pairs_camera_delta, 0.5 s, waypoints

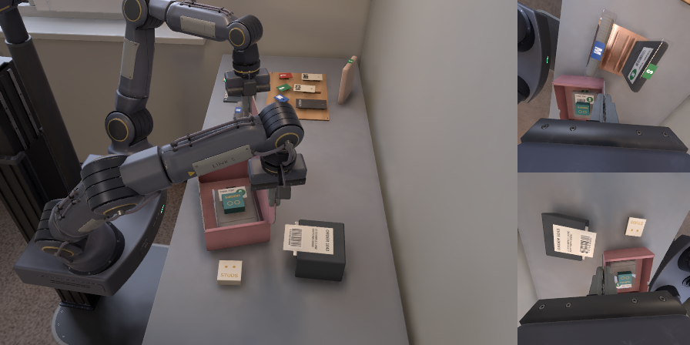R 33 59 927, -2 63 78, -98 12 -13, 2. L -27 -156 1156, 3 81 59, 98 -14 14, 2. Base. Camera 876, 0 -73 -69

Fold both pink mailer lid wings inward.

R: position x=-15 y=+0 z=+1 rotation rx=+0.0 ry=+12.4 rz=+11.7 grip=+1 | L: position x=-13 y=+4 z=-4 rotation rx=-0.5 ry=-12.4 rz=-11.8 grip=+1 | base forward=+0 left=+0 turn_left=+0.0
